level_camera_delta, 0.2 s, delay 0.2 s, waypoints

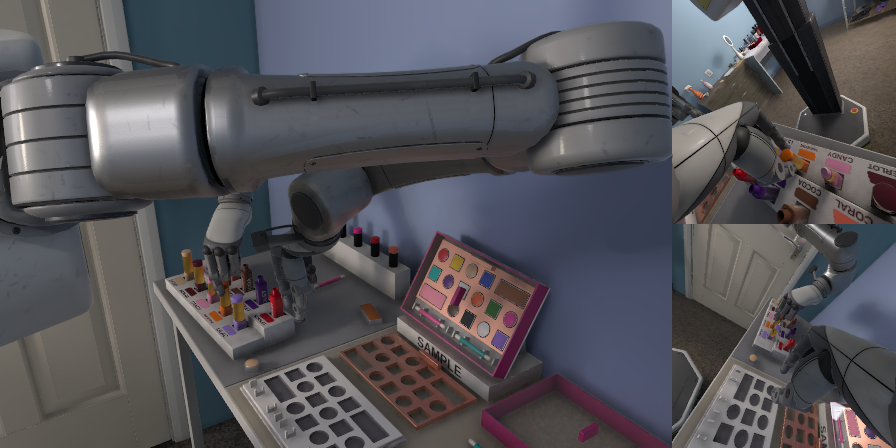R -74 452 757, 0 100 0, -40 0 92, 14, tips 15 30 134, 16 72 136, 7 47 80, -11 43 71. L -221 528 969, -1 100 0, 11 0 99, 9, tips 16 -32 134, 17 -66 136, 7 -48 68, -11 -47 60. Camera 614, -1 39 92, 100 3 0

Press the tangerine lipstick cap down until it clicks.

R500501500500500500501t500500500i500499500m500500500r500500500 L501497501500501499508t499505500i499494499m500501508r500502505
